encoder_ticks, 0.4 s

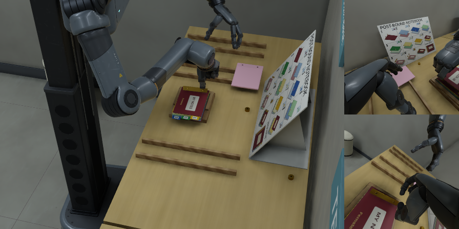R joints 20 30 -61 111 39 -58 -14, 392 47 83, 0 -4 -100, 18 98 -4, 9, tips 17 27 108, 25 61 109, 6 45 67, -13 42 60. L joints -14 62 -17 124 67 -41 19, 428 232 148, -17 -45 -88, -96 27 5, 96, tips 17 12 122, 29 -105 124, 6 -107 125, -18 -106 121. Torso joints 850. Base. Camera 552 -1443 1288, -14 73 -67, 98 17 -2
2279,2392,1357,3305,2496,1389,1890,9,17,27,108,25,61,109,6,45,67,-13,42,60,1894,2757,1855,3453,2815,1577,2266,96,17,12,122,29,-105,124,6,-107,125,-18,-106,121,850,0,0,2048

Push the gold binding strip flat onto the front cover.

2446,2381,1391,3100,2797,1411,1566,23,17,19,108,26,73,109,6,44,75,-13,40,66,1861,2807,1958,3404,2994,1555,2132,96,17,13,122,29,-105,124,6,-107,124,-18,-107,121,849,0,0,2048
